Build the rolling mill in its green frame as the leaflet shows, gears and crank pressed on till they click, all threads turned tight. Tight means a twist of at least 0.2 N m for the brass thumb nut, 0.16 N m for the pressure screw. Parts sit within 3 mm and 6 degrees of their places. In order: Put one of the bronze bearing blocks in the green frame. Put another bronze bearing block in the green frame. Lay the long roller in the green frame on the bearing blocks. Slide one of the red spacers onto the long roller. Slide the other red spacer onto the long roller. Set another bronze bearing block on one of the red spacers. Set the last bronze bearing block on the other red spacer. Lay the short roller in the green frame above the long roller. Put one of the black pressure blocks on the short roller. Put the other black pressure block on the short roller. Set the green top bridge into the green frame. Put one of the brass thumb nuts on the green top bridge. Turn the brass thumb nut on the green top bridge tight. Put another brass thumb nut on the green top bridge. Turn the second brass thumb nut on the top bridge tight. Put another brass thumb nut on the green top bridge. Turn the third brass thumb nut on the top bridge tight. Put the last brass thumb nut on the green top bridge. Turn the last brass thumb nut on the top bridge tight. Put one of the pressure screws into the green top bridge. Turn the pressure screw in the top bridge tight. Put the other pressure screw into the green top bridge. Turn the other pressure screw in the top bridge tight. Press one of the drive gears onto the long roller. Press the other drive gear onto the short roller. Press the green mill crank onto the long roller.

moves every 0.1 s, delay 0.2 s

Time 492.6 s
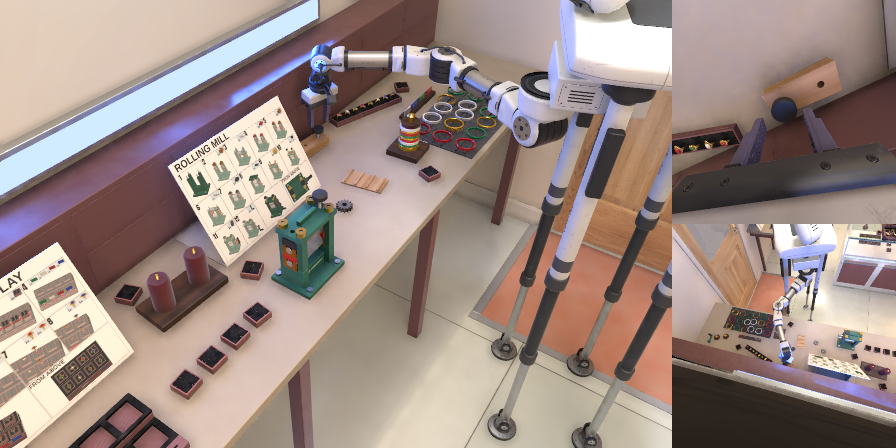C541 R484758664492599509423500436050e577697642

R500516500
R500510500
hold
hold
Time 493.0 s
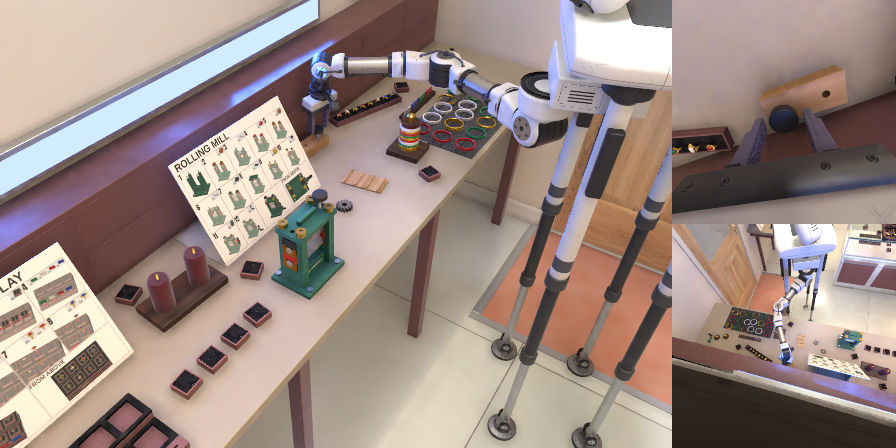C541 R484764664492599509428500431050e577700641

hold
R500501500500500500460
R500500500500500500460
R500500500500500500460
hold
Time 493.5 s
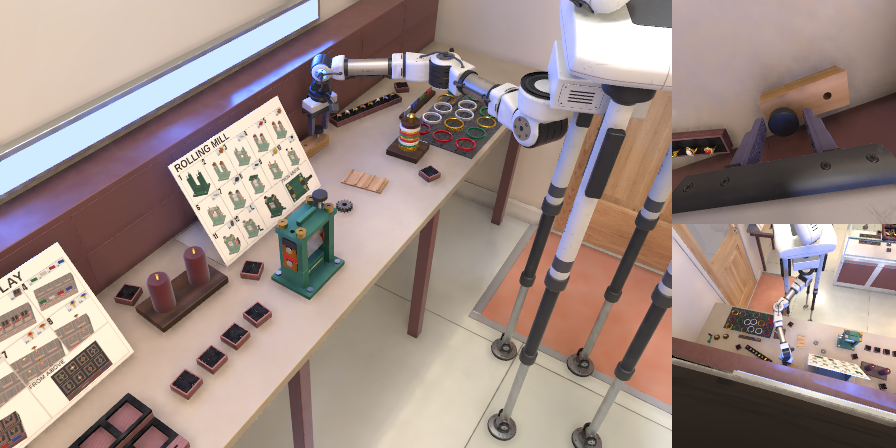C541 R484765664492599509428500431050e577701641

R500500500500500500463
hold
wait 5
R500487500
R500474499
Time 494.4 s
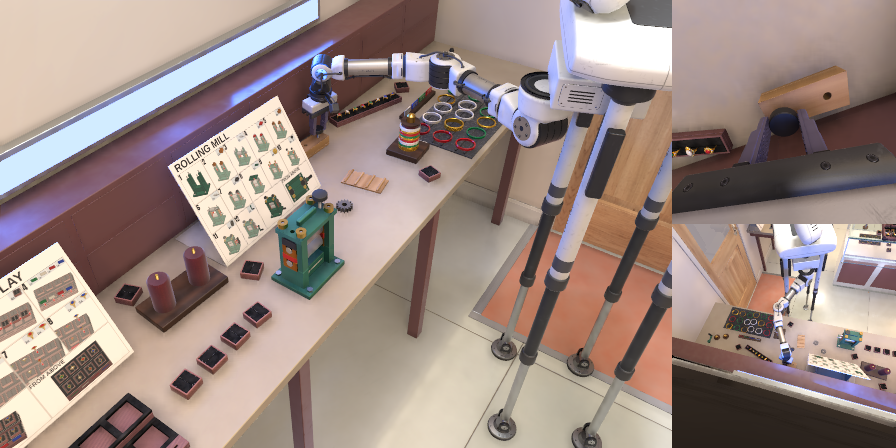C541 R484765664492599509428500431036e577701641

R500463495500499500500
R499460487500497500500
R497459472500493500500
R497459459500490500500
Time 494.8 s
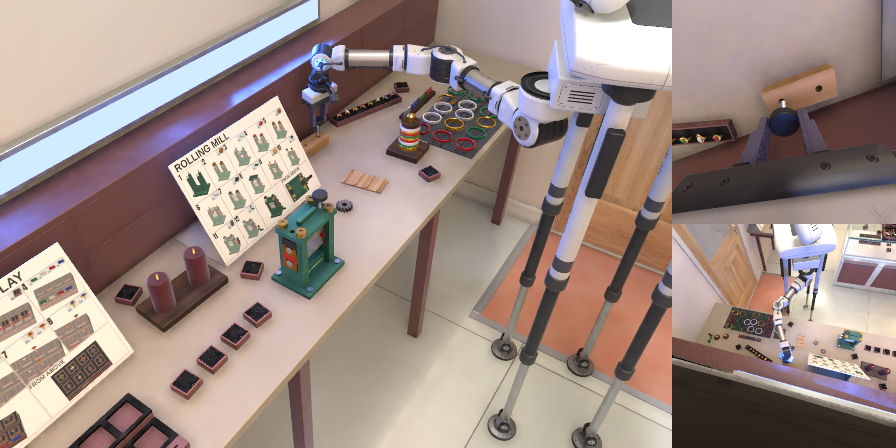C541 R484754662491599509428500430036e578696642

R496459451500489500500
R496459449499489500500
R496460447499488500500e492482493
R496461447500488500500e490484491
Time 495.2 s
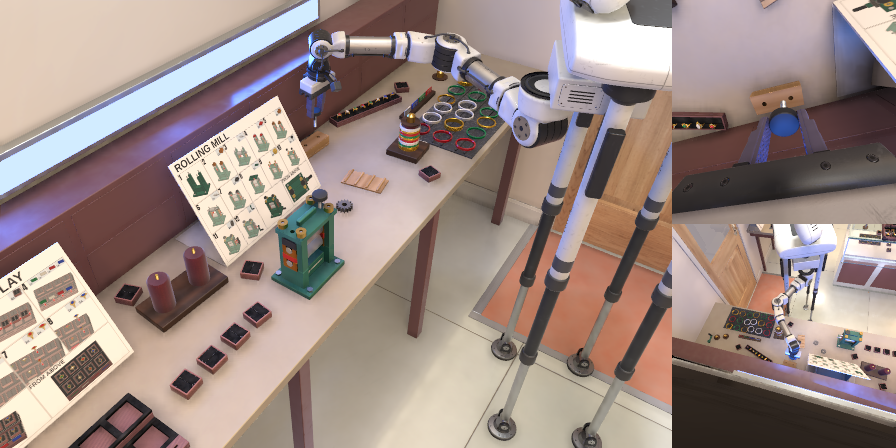C541 R482737646490599508439500421036e579687642

R496464444500488500500
R495469442500488500500
R495475439499488500500
R495482438499488499500
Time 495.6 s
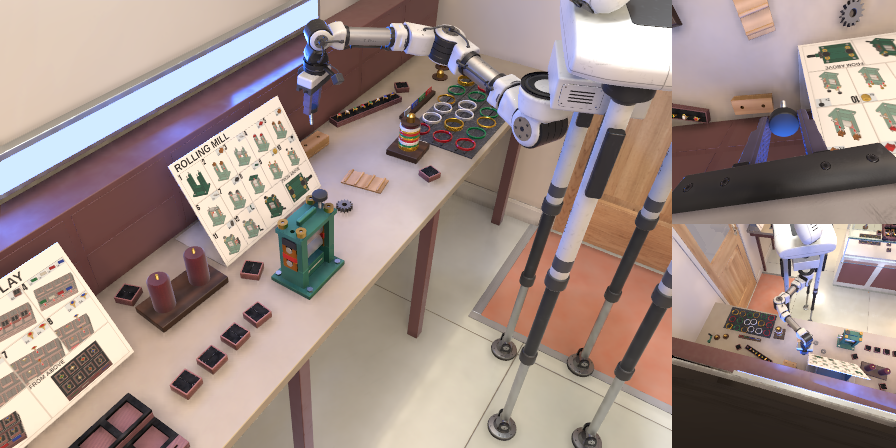C541 R480722623489599506453500412036e575680638

R495488436500488499500
R495494434500488500500
R495498434500488500500
R496499434499488500500
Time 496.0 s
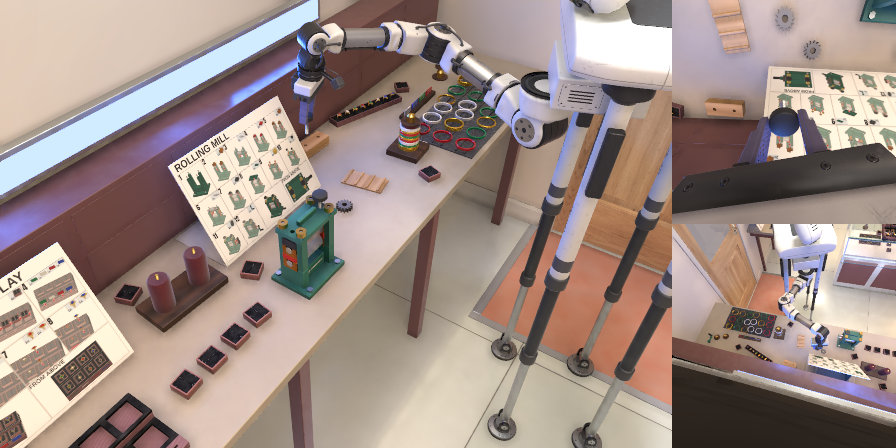C541 R478715597489599504469500405036e567675631

R496500434500488500500
R495500434500488501500
R495500434500488500500
R495500435499488500500
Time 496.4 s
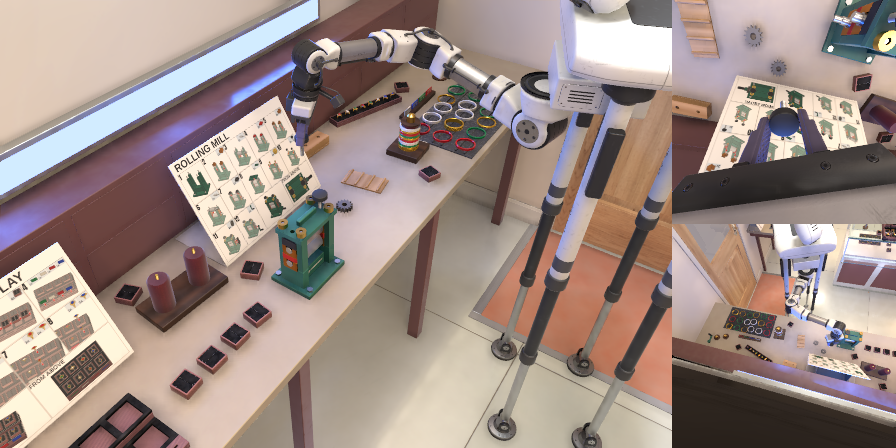C541 R476715570488599502486500401036e557674621

R495500434500489500500
R496500434500489501500
R496500434500488500500
R496500436500488500500
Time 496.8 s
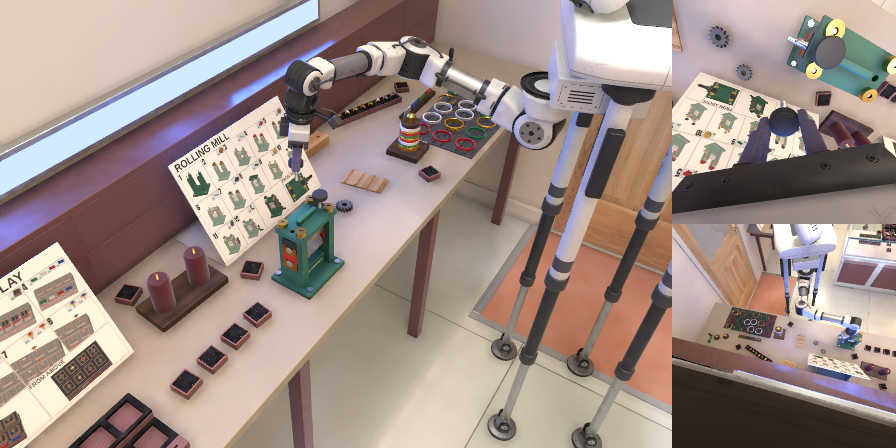C541 R473715543488599500502500400036e547674606

R496500439500489500500
R496500445499491501500
R497500458499493501500
R498500471500495500500
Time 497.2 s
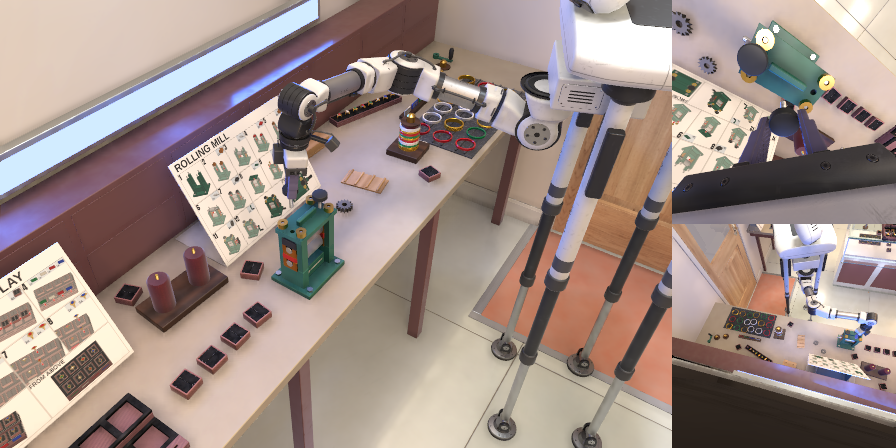C541 R471715517489599498518500402036e539674586

R499500485500497500500
hold
hold
hold
